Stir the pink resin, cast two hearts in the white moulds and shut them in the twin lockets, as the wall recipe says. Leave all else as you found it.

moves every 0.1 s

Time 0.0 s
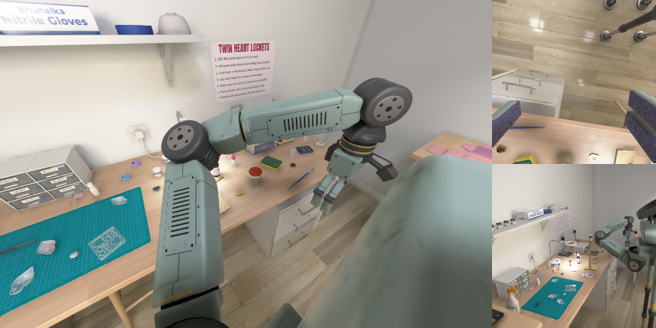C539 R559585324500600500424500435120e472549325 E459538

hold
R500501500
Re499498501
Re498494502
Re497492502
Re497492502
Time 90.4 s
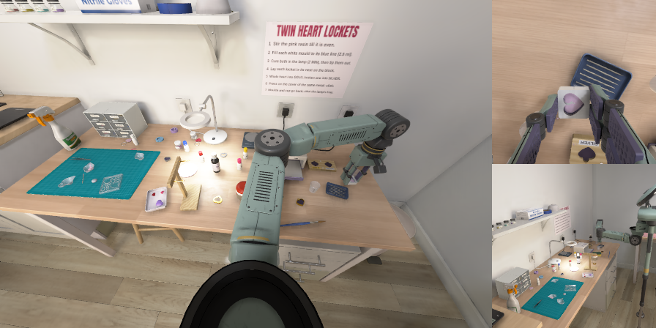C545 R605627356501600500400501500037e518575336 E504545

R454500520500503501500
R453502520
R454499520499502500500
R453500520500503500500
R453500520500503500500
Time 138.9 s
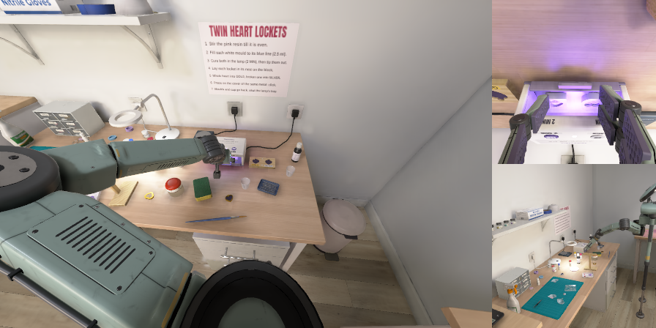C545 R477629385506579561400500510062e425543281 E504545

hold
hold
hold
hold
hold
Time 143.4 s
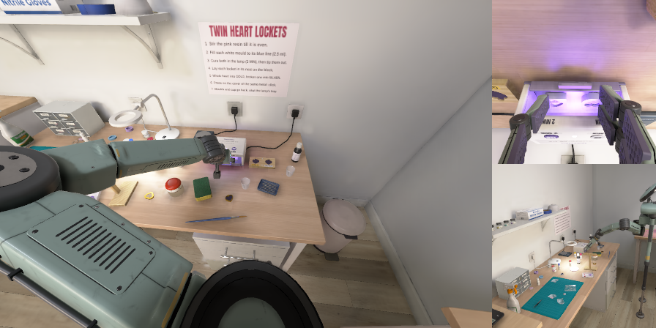C545 R477629385506579561400500510062e425543281 E504545

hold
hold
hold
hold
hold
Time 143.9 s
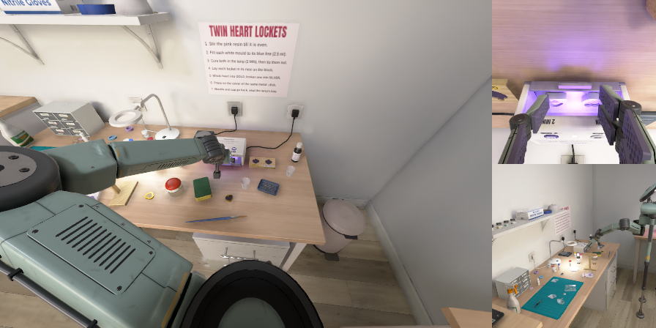C545 R477629385506579561400500510062e425543281 E504545

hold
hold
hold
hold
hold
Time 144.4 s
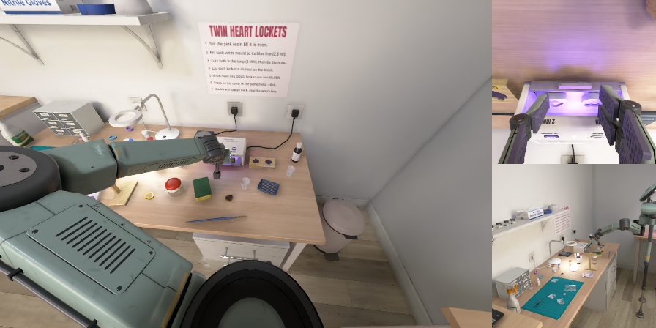C545 R477629385506579561400500510062e425543281 E504545

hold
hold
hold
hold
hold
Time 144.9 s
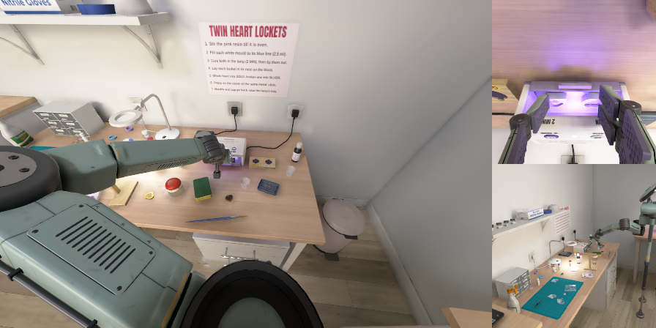C545 R477629385506579561400500510062e425543281 E504545

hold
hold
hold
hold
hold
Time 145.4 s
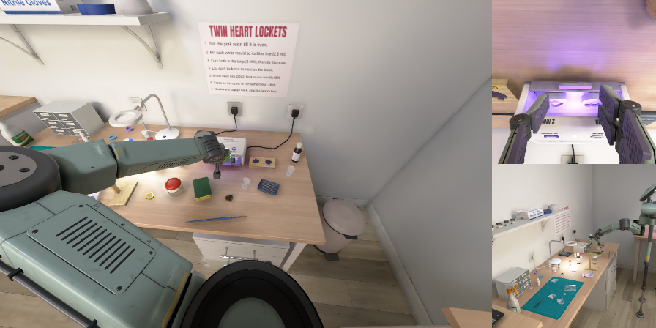C545 R477629385506579561400500510062e425543281 E504545

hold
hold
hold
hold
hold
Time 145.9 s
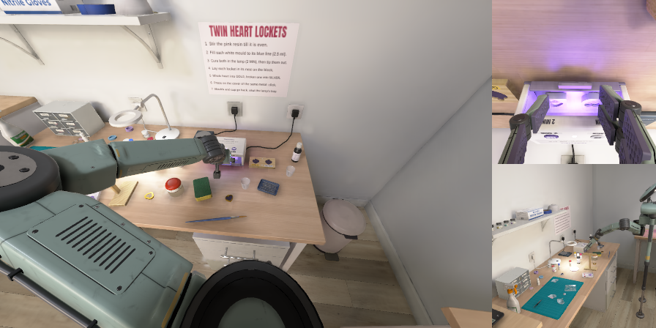C545 R477629385506579561400500510062e425543281 E504545

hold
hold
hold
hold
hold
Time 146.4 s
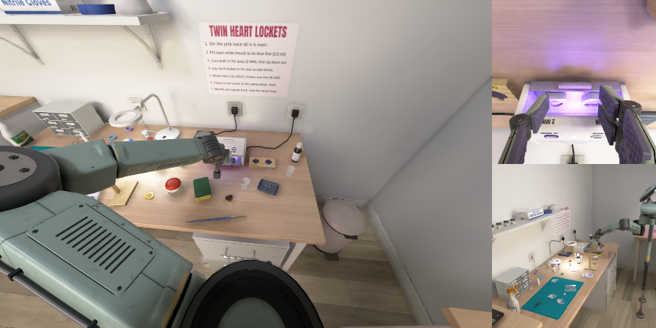C545 R477629385506579561400500510062e425543281 E504545

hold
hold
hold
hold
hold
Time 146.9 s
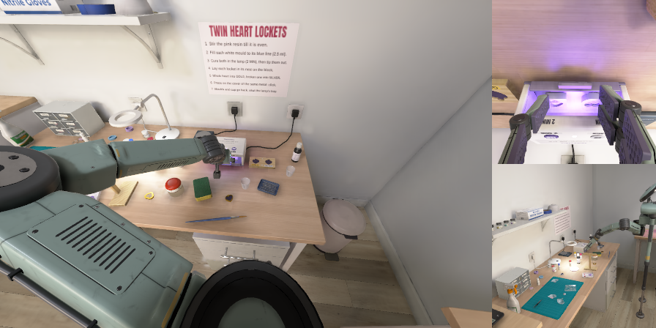C545 R477629385506579561400500510062e425543281 E504545

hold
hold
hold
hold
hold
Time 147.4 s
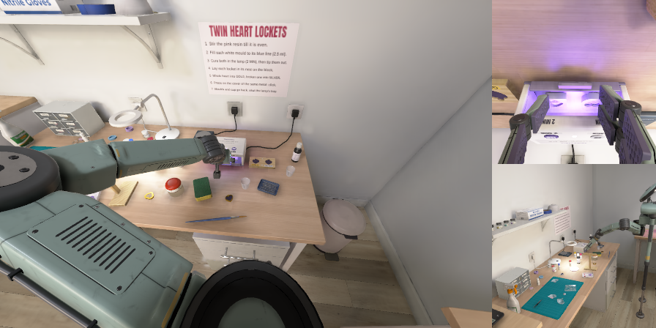C545 R477629385506579561400500510062e425543281 E504545

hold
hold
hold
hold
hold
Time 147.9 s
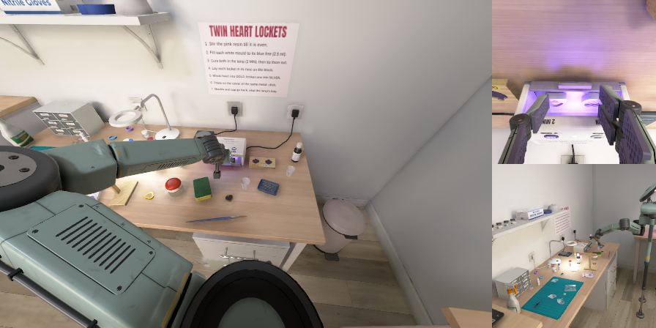C545 R477629385506579561400500510062e425543281 E504545

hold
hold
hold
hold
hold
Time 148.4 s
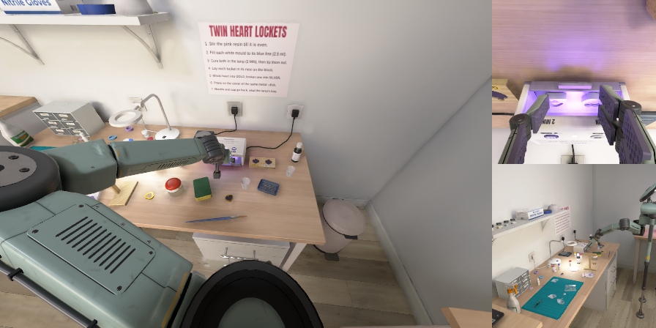C545 R477629385506579561400500510062e425543281 E504545

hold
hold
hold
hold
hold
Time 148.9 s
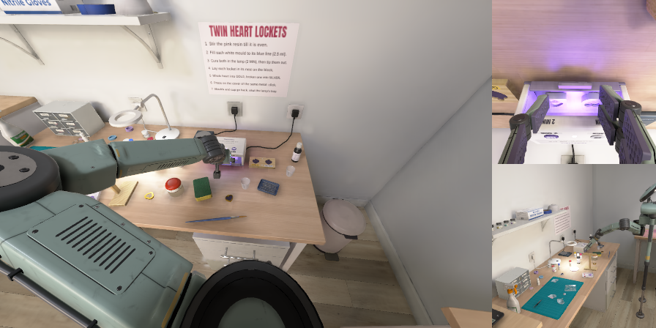C545 R477629385506579561400500510062e425543281 E504545

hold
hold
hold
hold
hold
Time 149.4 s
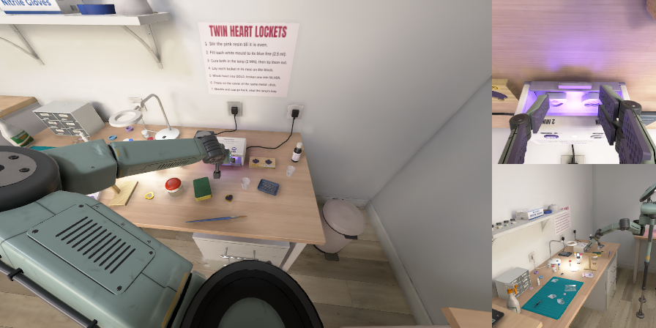C545 R477629385506579561400500510062e425543281 E504545

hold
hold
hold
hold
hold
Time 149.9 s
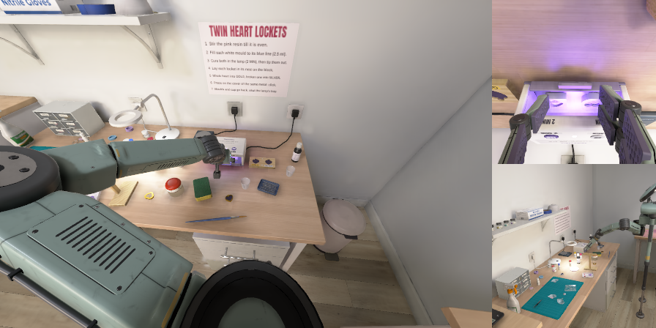C545 R477629385506579561400500510062e425543281 E504545

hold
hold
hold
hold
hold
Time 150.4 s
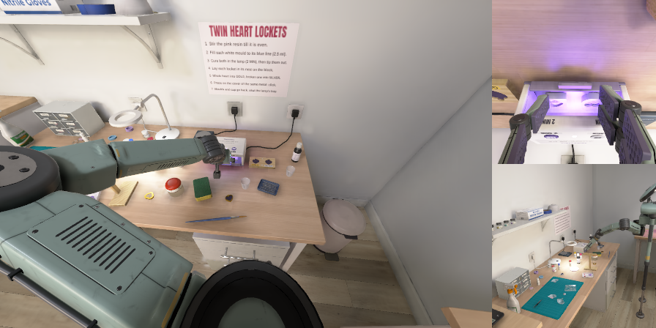C545 R477629385506579561400500510062e425543281 E504545

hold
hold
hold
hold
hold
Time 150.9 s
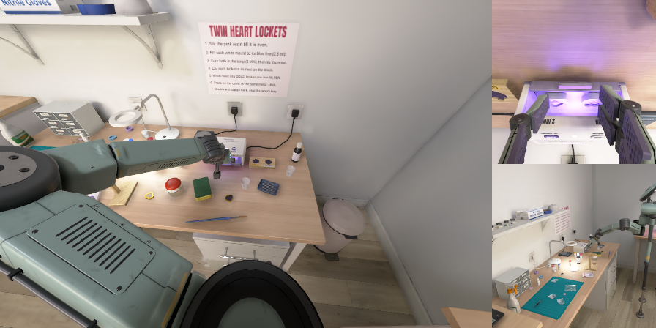C545 R477629385506579561400500510062e425543281 E504545

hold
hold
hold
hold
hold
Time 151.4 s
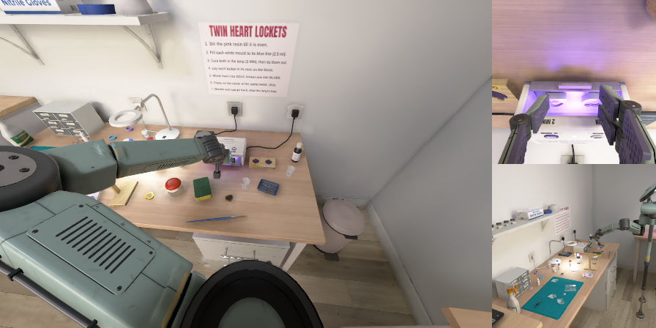C545 R477629385506579561400500510062e425543281 E504545

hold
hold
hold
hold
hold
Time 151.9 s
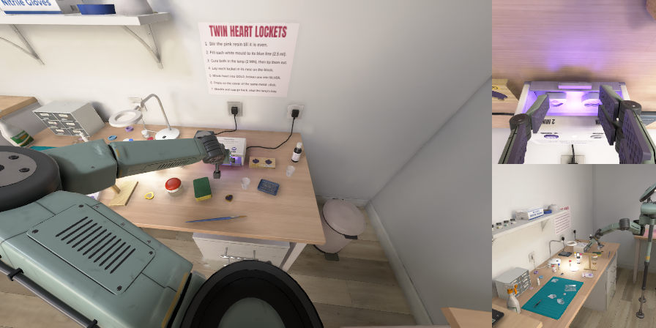C545 R477629385506579561400500510062e425543281 E504545

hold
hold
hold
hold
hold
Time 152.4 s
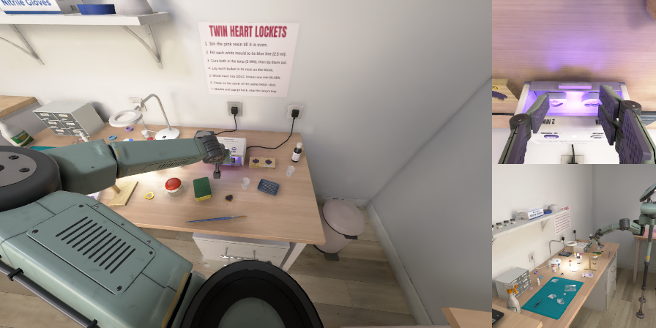C545 R477629385506579561400500510062e425543281 E504545

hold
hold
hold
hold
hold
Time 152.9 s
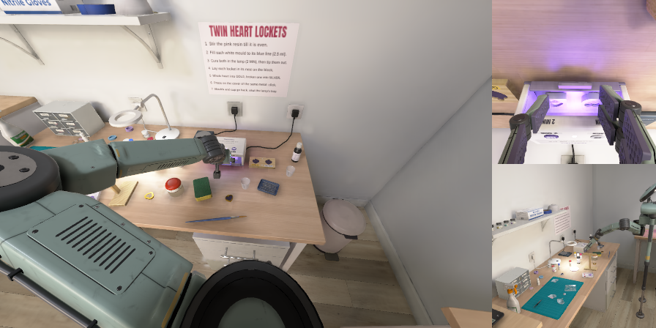C545 R477629385506579561400500510062e425543281 E504545

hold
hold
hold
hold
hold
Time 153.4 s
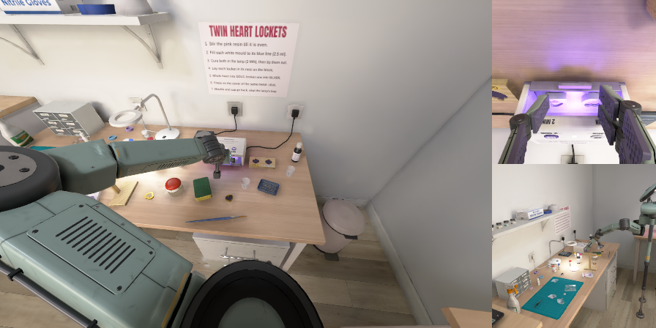C545 R477629385506579561400500510062e425543281 E504545

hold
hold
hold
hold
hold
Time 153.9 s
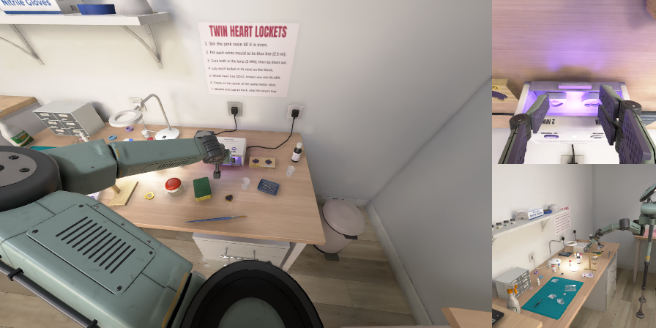C545 R477629385506579561400500510062e425543281 E504545

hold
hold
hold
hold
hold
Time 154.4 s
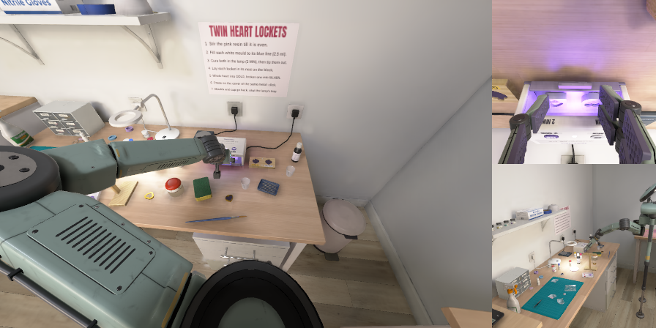C545 R477629385506579561400500510062e425543281 E504545

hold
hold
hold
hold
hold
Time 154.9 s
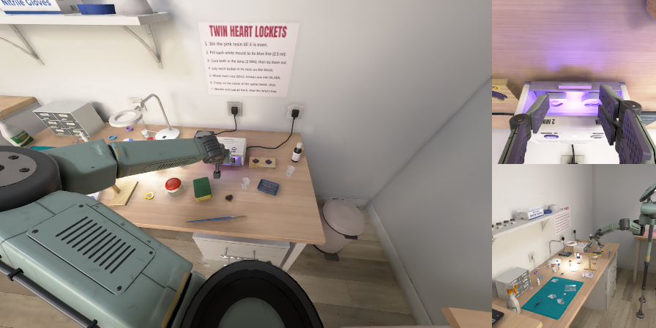C545 R477629385506579561400500510062e425543281 E504545

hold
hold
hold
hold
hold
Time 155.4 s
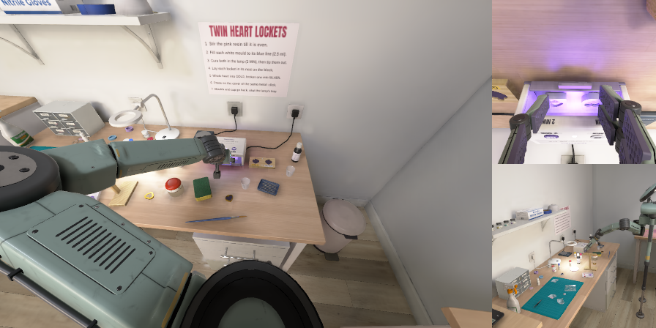C545 R477629385506579561400500510062e425543281 E504545

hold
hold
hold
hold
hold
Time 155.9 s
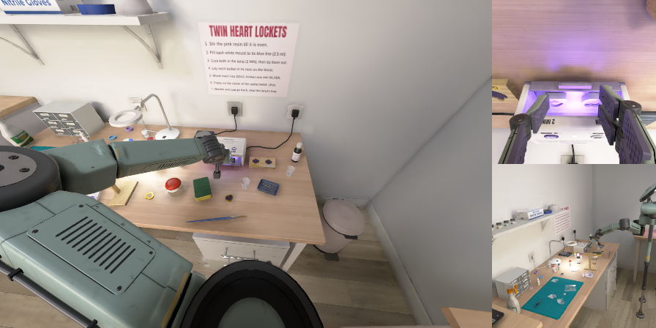C545 R477629385506579561400500510062e425543281 E504545

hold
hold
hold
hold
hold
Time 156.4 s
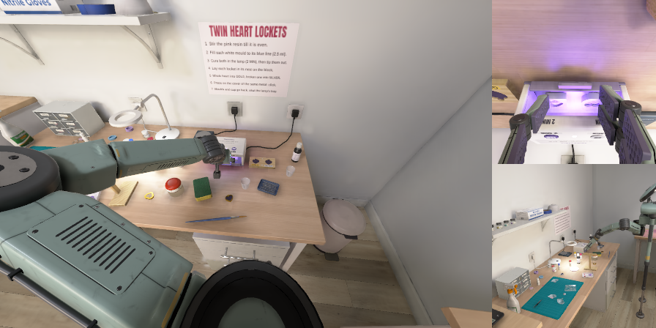C545 R477629385506579561400500510062e425543281 E504545

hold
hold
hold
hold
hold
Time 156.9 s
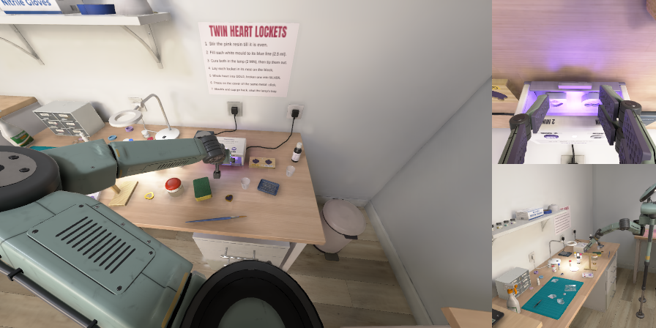C545 R477629385506579561400500510062e425543281 E504545

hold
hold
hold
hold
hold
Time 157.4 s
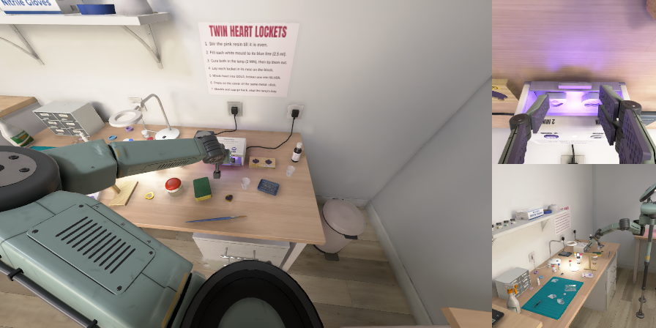C545 R477629385506579561400500510062e425543281 E504545

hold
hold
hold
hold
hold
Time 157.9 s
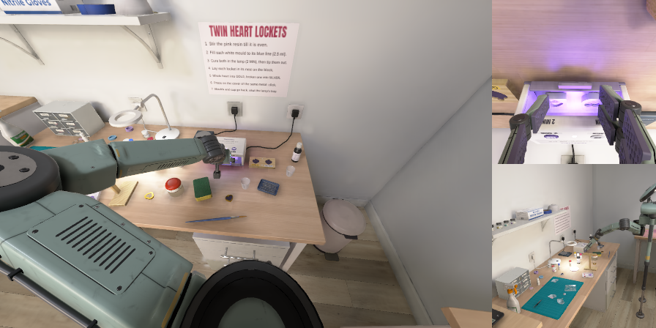C545 R477629385506579561400500510062e425543281 E504545

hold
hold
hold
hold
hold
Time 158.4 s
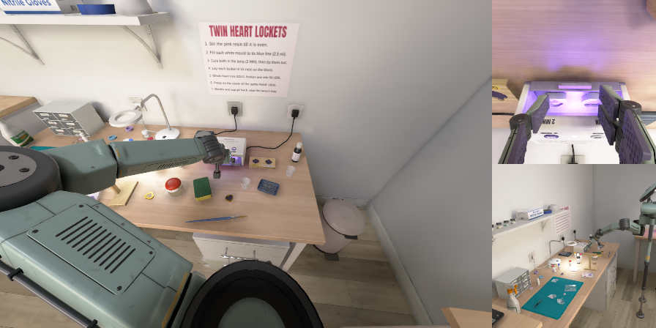C545 R477629385506579561400500510062e425543281 E504545

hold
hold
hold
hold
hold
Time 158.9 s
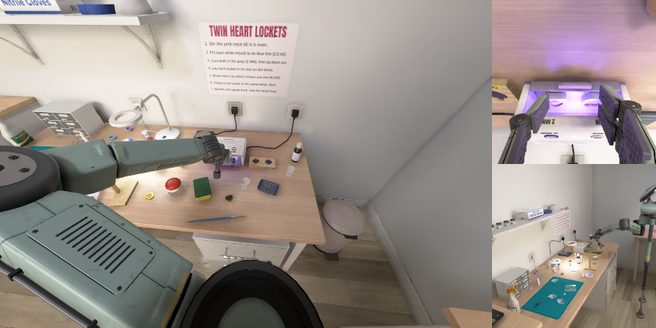C545 R477629385506579561400500510062e425543281 E504545

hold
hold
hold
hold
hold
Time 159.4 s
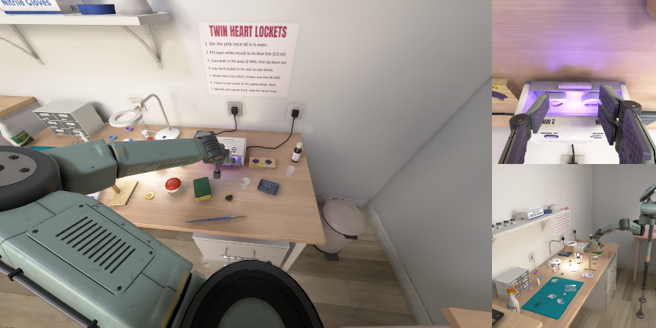C545 R477629385506579561400500510062e425543281 E504545

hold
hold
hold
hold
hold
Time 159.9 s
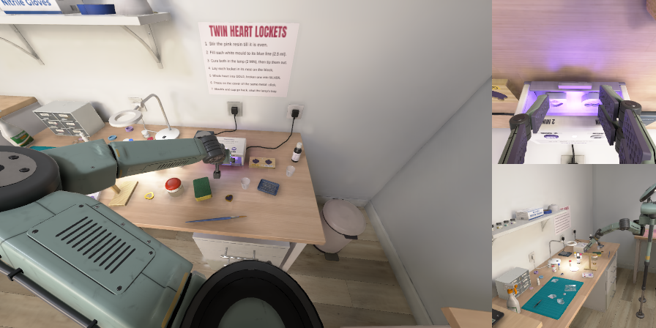C545 R477629385506579561400500510062e425543281 E504545

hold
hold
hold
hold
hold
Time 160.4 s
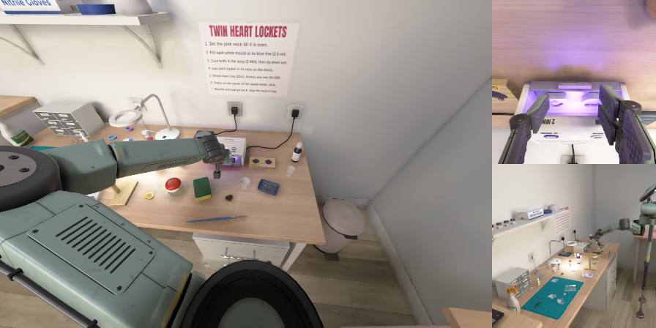C545 R477629385506579561400500510062e425543281 E504545

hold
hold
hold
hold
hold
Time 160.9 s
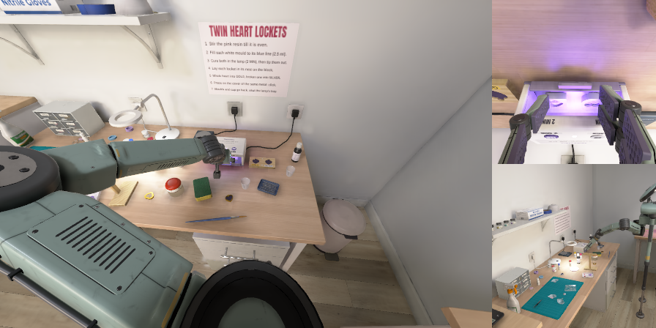C545 R477629385506579561400500510062e425543281 E504545

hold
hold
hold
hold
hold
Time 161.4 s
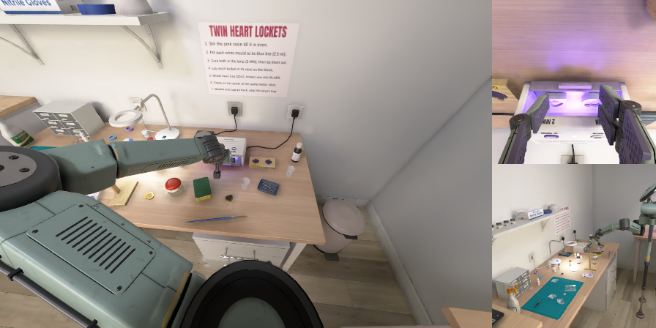C545 R477629385506579561400500510062e425543281 E504545

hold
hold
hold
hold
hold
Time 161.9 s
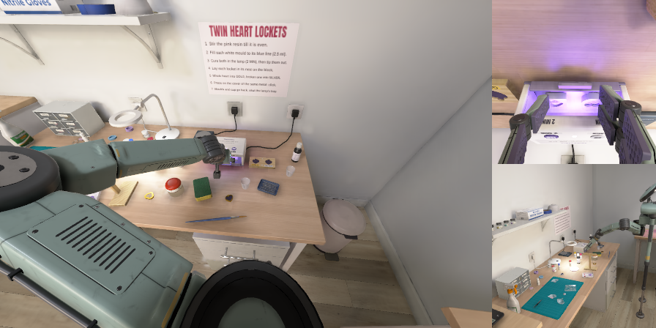C545 R477629385506579561400500510062e425543281 E504545

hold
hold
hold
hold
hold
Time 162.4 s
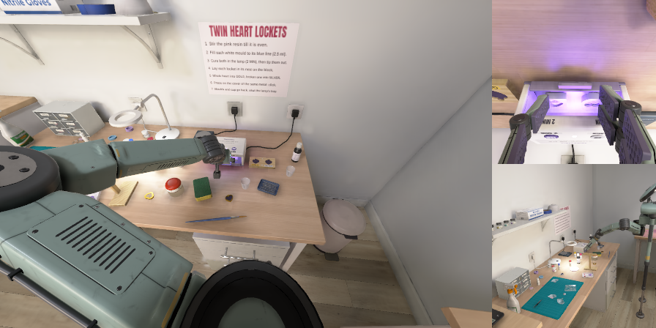C545 R477629385506579561400500510062e425543281 E504545

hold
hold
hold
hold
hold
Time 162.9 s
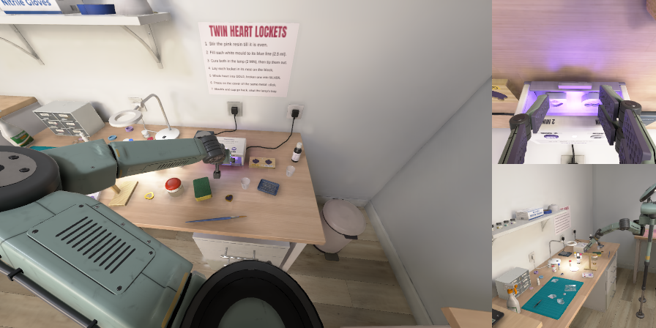C545 R477629385506579561400500510062e425543281 E504545

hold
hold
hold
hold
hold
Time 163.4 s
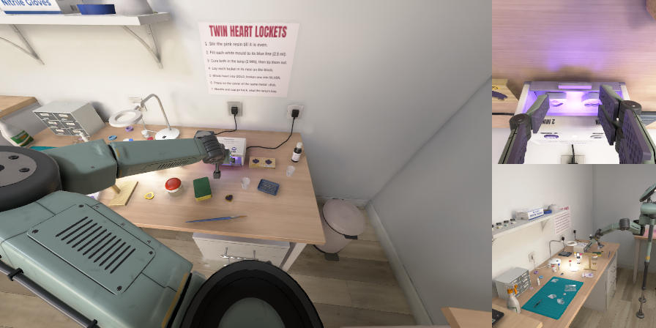C545 R477629385506579561400500510062e425543281 E504545

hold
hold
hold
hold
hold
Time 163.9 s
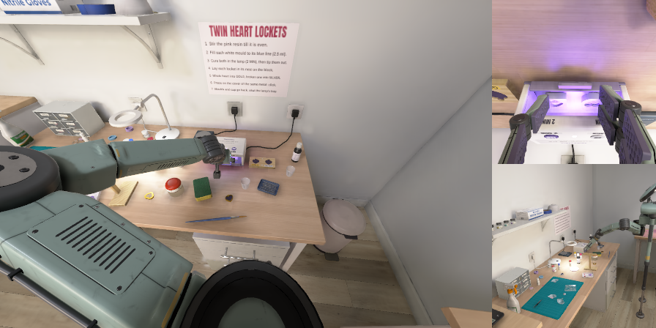C545 R477629385506579561400500510062e425543281 E504545

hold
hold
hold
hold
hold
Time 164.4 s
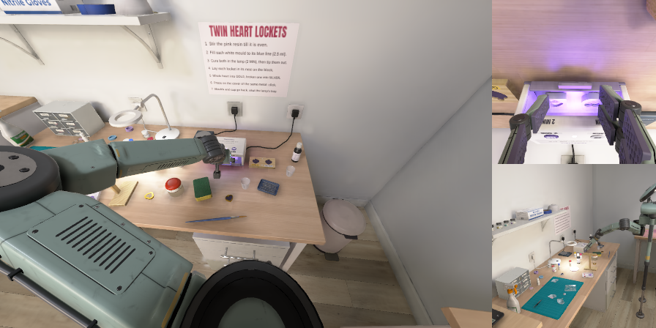C545 R477629385506579561400500510062e425543281 E504545

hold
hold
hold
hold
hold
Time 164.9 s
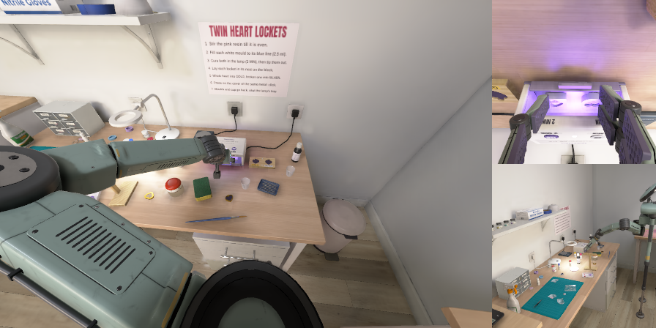C545 R477629385506579561400500510062e425543281 E504545

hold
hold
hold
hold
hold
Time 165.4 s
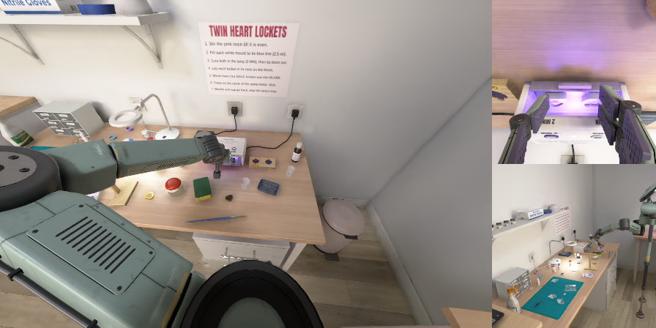C545 R477629385506579561400500510062e425543281 E504545

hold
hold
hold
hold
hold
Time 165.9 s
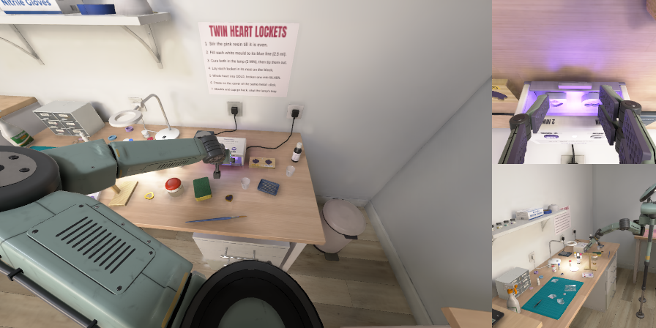C545 R477629385506579561400500510062e425543281 E504545

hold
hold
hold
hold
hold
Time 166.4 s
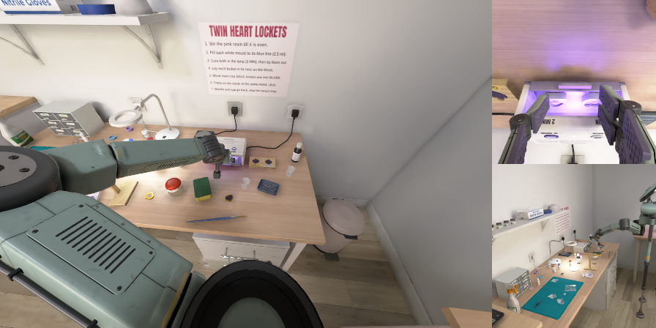C545 R477629385506579561400500510062e425543281 E504545

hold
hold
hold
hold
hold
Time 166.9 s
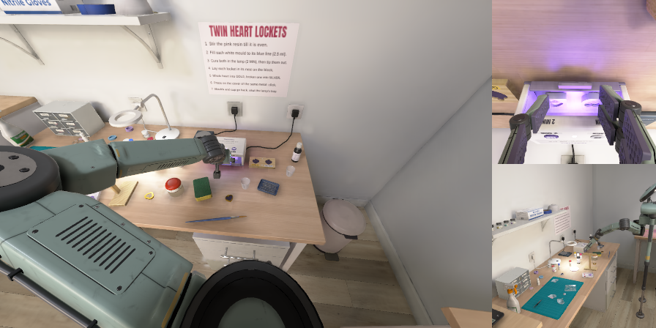C545 R477629385506579561400500510062e425543281 E504545

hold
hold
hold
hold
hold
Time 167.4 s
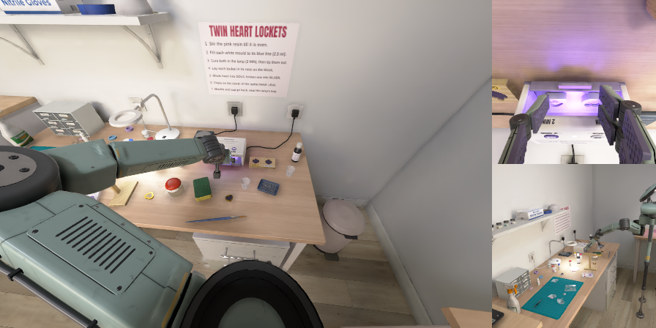C545 R477629385506579561400500510062e425543281 E504545

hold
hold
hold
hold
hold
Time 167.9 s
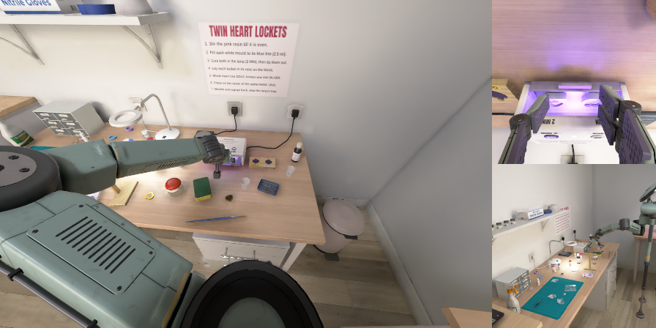C545 R477629385506579561400500510062e425543281 E504545

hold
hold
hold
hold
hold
